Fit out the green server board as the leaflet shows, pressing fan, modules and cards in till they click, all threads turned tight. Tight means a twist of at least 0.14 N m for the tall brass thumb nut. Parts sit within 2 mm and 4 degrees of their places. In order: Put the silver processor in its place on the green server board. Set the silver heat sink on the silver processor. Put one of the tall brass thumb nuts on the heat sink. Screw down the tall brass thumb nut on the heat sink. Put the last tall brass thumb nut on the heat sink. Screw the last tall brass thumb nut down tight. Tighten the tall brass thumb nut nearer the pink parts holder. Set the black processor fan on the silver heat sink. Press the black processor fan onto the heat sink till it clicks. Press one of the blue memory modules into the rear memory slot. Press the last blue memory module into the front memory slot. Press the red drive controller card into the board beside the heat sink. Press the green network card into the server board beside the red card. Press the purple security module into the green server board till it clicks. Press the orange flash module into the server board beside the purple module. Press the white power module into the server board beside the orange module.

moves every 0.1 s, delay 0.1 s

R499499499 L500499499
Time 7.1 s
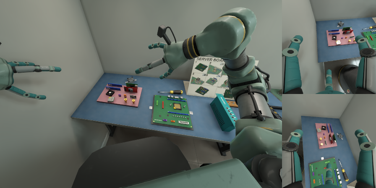C547 R511552341436560548566511574142t500418647i571541647m429541647e602561319 L401558326524565572591459506142t500582647i571459647m429459647e448487285 E489546

B500500497
B500499489
R500498498 B500498477
B500496466
B500495455
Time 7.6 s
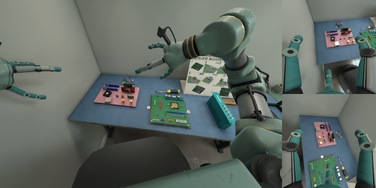C547 R511552341436560548566511574142t500418647i571541647m429541647e601561320 L401558326524565572591459506142t500582647i571459647m429459647e448487284 E489546

R502499499 B500495446
B500494438
B500493431
L499499498 B500493425
B500493422
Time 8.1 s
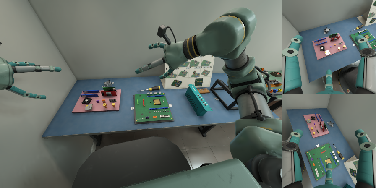C547 R511552341436560548566511574142t500418647i571541647m429541647e599561322 L401558326524565572591459506142t500582647i571459647m429459647e447487283 E489546

B500492420
B499492420
B499492422
B500493426
B500493430
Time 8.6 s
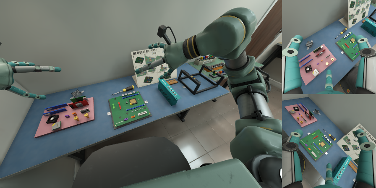C547 R511552341436560548566511574142t500418647i571541647m429541647e599561321 L401558326524565572591459506142t500582647i571459647m429459647e446487283 E489546

B500494436
B500495445
B500496454
B500496464
B500497475
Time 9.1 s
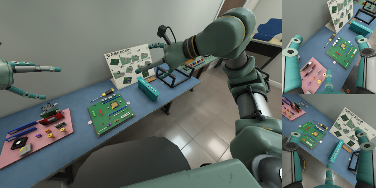C547 R510552341436560548566511574142t500418647i571541647m429541647e600561320 L400558326524565572591459506142t500582647i571459647m429459647e447487284 E489546

B500499487
hold
hold
hold
hold
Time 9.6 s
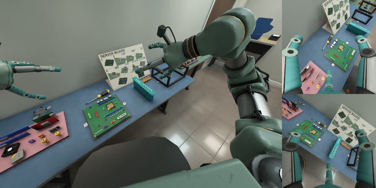C547 R510552341436560548566511574142t500418647i571541647m429541647e602561319 L400558326524565572591459506142t500582647i571459647m429459647e448487285 E489546

hold
E502500
E517501
E546502
E581503
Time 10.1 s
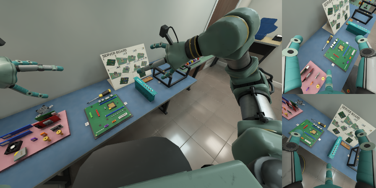C547 R514552340438560550569511572142t500418647i571541647m429541647e605561315 L404558330527565571591459503142t500582647i571459647m429459647e450487287 E491546

E611505
E628505
E629506
E614505
E584504
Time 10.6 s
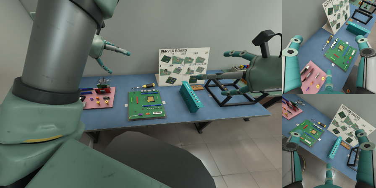C548 R574552313476560577597511521142t500418647i571541647m429541647e635560242 L476557366562565544577459451142t500582647i571459647m429459647e491487304 E525548

hold
hold
hold
hold
hold
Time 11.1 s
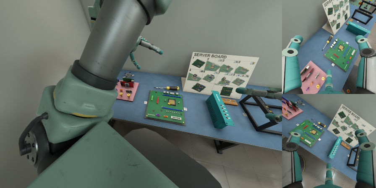C549 R591552294494560580599511499142t500418647i571541647m429541647e634560211 L508557368570565529564459435142t500582647i571459647m429459647e508487304 E538548

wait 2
L489501510506507509500t500493500i494503500m506503500
L480503521513515519500t500488500i489506500m511506500
L472506530518521528500t500489500i490506500m510506500
L469507534521524531500t500491500i491506500m509506500
L468507535521525532500t500494500i491506500m509506500
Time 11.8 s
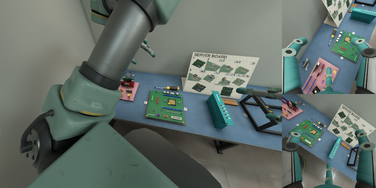C549 R591552294494560580599511499142t500418647i571541647m429541647e635560211 L501559375560575528558483421124t500570647i560465647m440465647e510491308 E538548

L468507534522525532500t500495500i490506500m510506500
L468507534522525532500t500495500i490505500m510505500
L468507533522525532500t500493500i490505500m510505500
L468507533522525533500t500492500i490505500m510505500
L468508534522525533500t500492500i490506500m510506500
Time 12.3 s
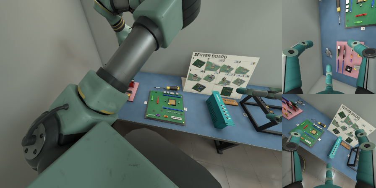C549 R591552294494560580599511499142t500418647i571541647m429541647e634560211 L488563389534587537522530407096t500561647i546473647m454473647e516505317 E538548

L468508534522525533500t500492500i490506500m510506500
L468508533522525532500t500492500i496503500m504503500
L467508533522525532500t500491500i496503500m504503500
L467509533522525533500t500490500i497502500m503502500
L467509533522525533500t500496499i493504498m507504498
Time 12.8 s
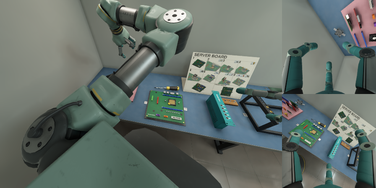C549 R591552294494560580599511499142t500418647i571541647m429541647e634560211 L475566403512583554475555420074t500549647i537479647m463479647e520523325 E538548

L467509532522525533500t500482496i475514491m525514491
L468508531521524531500t500496499i496502499m504502499
L471508528519522528500t500499501i506496502m494496502
L479505519513515519500t500505502
L488502509
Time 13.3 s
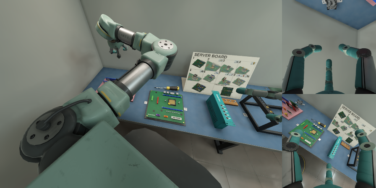C549 R591552294494560580599511499142t500418647i571541647m429541647e634560211 L461570418500565576424550458056t500539646i530483646m470483646e518543334 E538548

L496499502503503504500
hold
hold
hold
Le498510502
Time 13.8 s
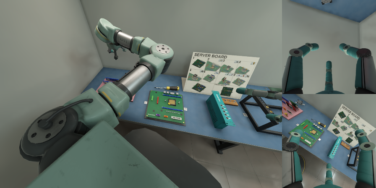C549 R591552294494560580599511499142t500418647i571541647m429541647e634560211 L459570420500561579419547464064t500540647i534480647m466480647e516548336 E538548

Re500503501 Le495530505
Le489548508
Le484556509
L499500499500500499500e479556509
Le474554509
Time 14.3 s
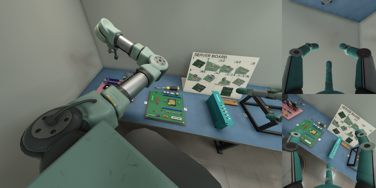C549 R591552294494560580599511499142t500418647i571541647m429541647e634560211 L459570420500561579419547463064t500540647i534480647m466480647e514560338 E538548

Le469551509
Le466548508
Le462544508
Le459541507
Le456537506
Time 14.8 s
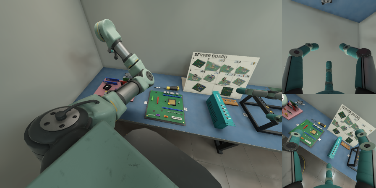C549 R591552294494560580599511499142t500418647i571541647m429541647e634560211 L459570420500561579420547463064t500540647i534480647m466480647e501580342 E538548

Le453533505
Le450529505
Le448526504
L500500499e445522504
Le453515503
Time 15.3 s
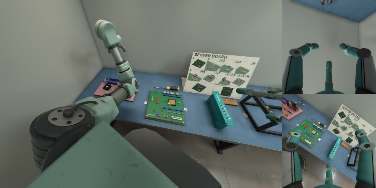C549 R591552294494560580599511499142t500418647i571541647m429541647e635560211 L459570420500561579420547463064t500540647i534480647m466480647e482593344 E538548

hold
hold
hold
L500498498
hold
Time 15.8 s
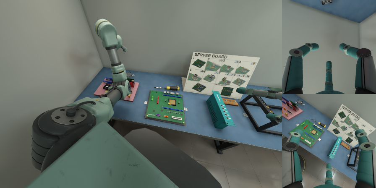C549 R591551294494560580599511499142t500418647i571541647m429541647e635560211 L459570420500561579420547463064t500540647i534480647m466480647e471597345 E538548

hold
hold
L501496499500501501500e495499501
L504491500501502502500e492498502
L507486500503504504500e489496503
L510481500504506505500e486494504
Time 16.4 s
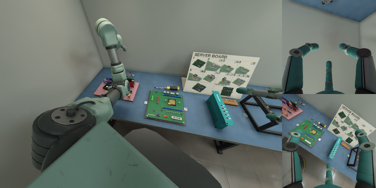C549 R591551294494560580599511499142t500418647i571541647m429541647e635560211 L460569420500561579419546465064t500540647i534480647m466480647e470597345 E538548

L514477500505508507500e482492506
L518474500505509509500e478490507
L522475499505511511500e474488508
L526477497504512513500e470487507
L528483495503514514500e467484507
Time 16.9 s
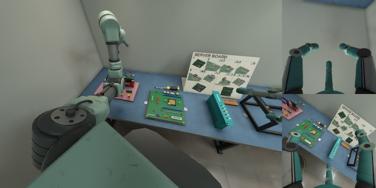C549 R591551294494560580599511499142t500418647i571541647m429541647e635560211 L467560421503556583410538478064t500540647i534480647m466480647e463593348 E538548

L528490492501514516500e464483506
L526499490498514518500e461481505
L523510488495514519500e460479504
L517521487492513520500e458478502
L510532485489512521500e458478500
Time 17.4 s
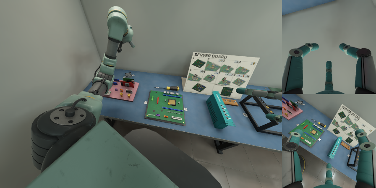C549 R591552294494560580599511499142t500418647i571541647m429541647e635560211 L479559418505558581401513496064t500540647i534480647m466480647e448586350 E538548

L501542483486510522500e458477498
L490550480483508522500e458479495
L479556477480505521500e459478493
L468559474478502520500e461479491
L459560471477499519500e463478490
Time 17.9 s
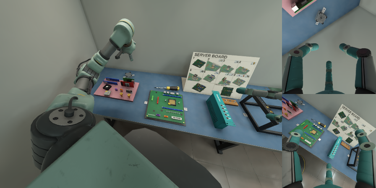C549 R591552294494560580599511499142t500418647i571541647m429541647e635560211 L476579410493574567402483509064t500540647i534480647m466480647e429577349 E538548

L451558468477496519500e464481488
L446554465477494517500e467482487
L443549463477492516500e470482487
L443543462478491514500
L446537462479491512500
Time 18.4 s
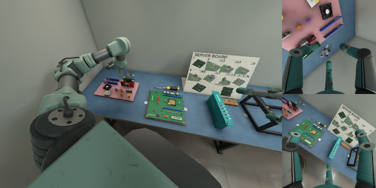C549 R591552294494560580599511499142t500418647i571541647m429541647e635560211 L455603396469587538408462512064t500540647i534480647m466480647e413568343 E538548

L450530463482491511500
L456524466484491509500
L463518470487492508500
L471512475490493506500
L480508482493495504500
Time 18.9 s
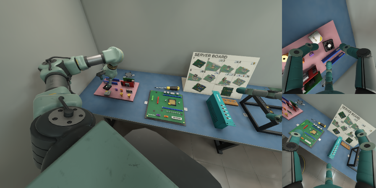C549 R591551294494560580599511499142t500418647i571541647m429541647e635560211 L435615382453587512413452511064t500540647i534480647m466480647e404563338 E538548

L488504489496497502500
hold
L498499497
hold
hold
hold
